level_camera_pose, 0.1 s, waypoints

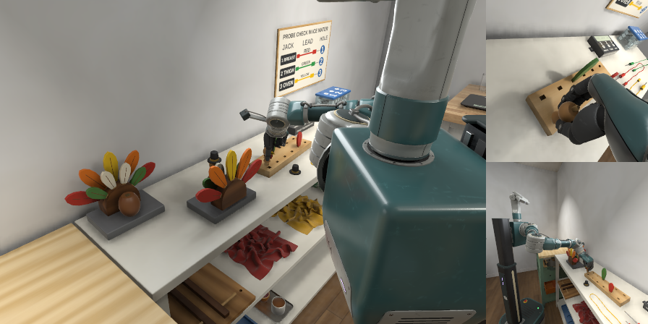R 89 542 1041, -9 100 1, 13 0 99, 11, tips 15 31 124, 24 59 125, 6 55 125, -10 42 57, -22 41 52. Base. Camera 619, 0 48 88, 100 0 0
R522635510491600501513500599011t500500500i500500500m500500500r500500500l500500500 B500500500

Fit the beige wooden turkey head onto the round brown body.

R511632505491600501513500599000t501511497i499493498m500494497r500501499l501499501
